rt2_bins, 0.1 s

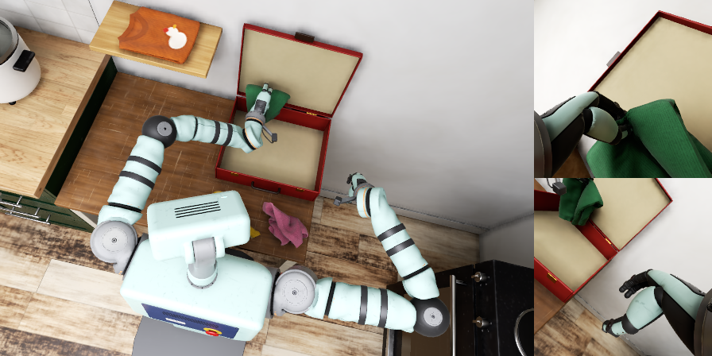R 426 -355 1043, 0 0 -100, 100 0 0, 52, tips 13 7 105, 18 72 105, 3 72 105. L 706 -22 1042, 84 0 -54, -54 0 -84, 1, tips 13 -36 103, 19 -49 106, 4 -49 106. Base. Camera -37 -70 2036, 40 -2 -92, 23 -97 12

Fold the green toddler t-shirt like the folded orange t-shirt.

0 128 128 128 128 128 128 88 128 128 128 128 128 128 128 128 128 124 129 135 127 137 128 255 128 128 128 128 128 128 128 128 128 128 128 128
